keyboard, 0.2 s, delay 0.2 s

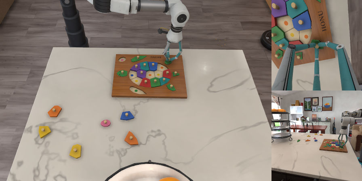R 189 967 952, -7 100 -5, 73 8 67, 8, tips 0 -10 198, 10 6 198, -9 5 199. Base. Camera 1013, 0 80 60, 100 0 0

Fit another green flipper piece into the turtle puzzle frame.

> d3 f1 w2 z5
